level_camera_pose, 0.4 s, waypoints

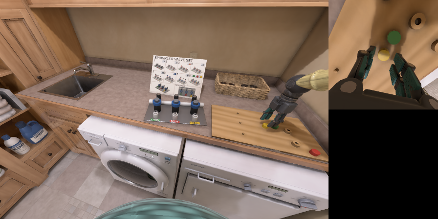R 603 493 485, -1 100 0, 10 0 -100, 45. Base. Camera 558, 0 65 76, 100 0 0
R651623371499600500510500400045 B500500500

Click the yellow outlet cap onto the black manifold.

R651631371499600500510500400045
